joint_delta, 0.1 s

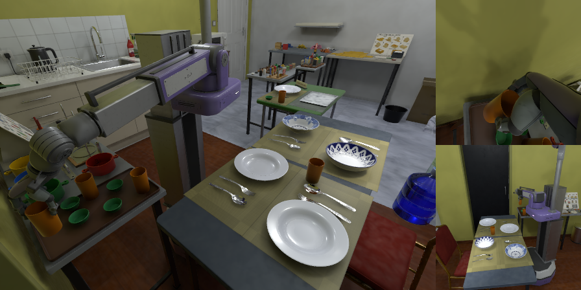R joints 93 83 196 -33 -64 65, -68 -744 154, 0 0 -100, -85 -53 0, 50, tips 15 13 122, 24 78 123, 6 78 123, -8 28 69, -16 30 59. Torso joints 693. Base. Camera 564 -867 609, -41 74 -53, 89 46 -3

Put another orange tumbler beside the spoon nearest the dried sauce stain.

R501532497508472479485t501519497i499490499m500489498r500500496l500501500 B500500500
